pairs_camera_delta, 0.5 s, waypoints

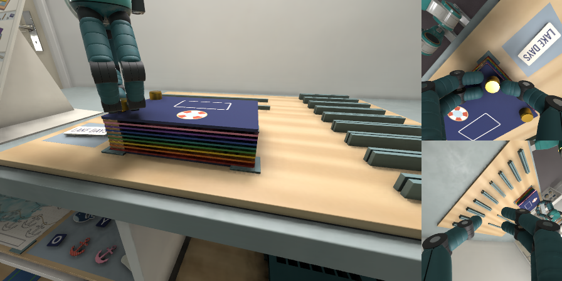R 449 -211 167, -59 70 41, -68 -15 -72, 27, tips 0 -23 145, 12 22 146, -12 21 146. L -109 -39 216, 1 91 41, -51 -35 79, 21, tips 0 20 129, 12 -18 130, -12 -18 131. Base. Head 13 25. Camera 895, 0 -91 -42

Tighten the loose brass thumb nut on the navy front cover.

R: position x=+0 y=+0 z=+0 grip=-1 thumb thumb_x=+0 thumb_y=+0 thumb_z=+0 index index_x=+0 index_y=+0 index_z=+0 middle middle_x=+0 middle_y=+0 middle_z=+0 | L: position x=+1 y=+0 z=+0 rotation rx=-0.4 ry=-35.6 rz=-16.2 grip=+1 thumb thumb_x=+0 thumb_y=+1 thumb_z=+0 index index_x=+0 index_y=+0 index_z=+0 middle middle_x=+0 middle_y=+0 middle_z=+0 | base forward=+0 left=+0 turn_left=+0.0 | head pan=+0.2 tilt=-0.1
